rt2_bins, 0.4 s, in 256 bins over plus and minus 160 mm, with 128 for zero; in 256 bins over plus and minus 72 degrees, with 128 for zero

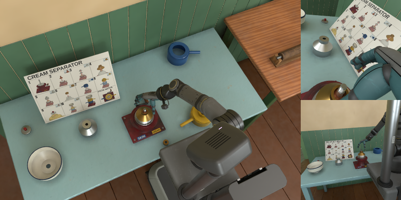R 365 181 938, -24 33 -91, 81 58 0, 81, tips 13 -10 103, 17 88 105, 4 87 105. Base. Camera -134 460 2266, 36 -22 -91, -42 -91 5

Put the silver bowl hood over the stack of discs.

0 132 142 130 128 128 127 22 127 134 129 128 120 128 128 121 128 128 128 128
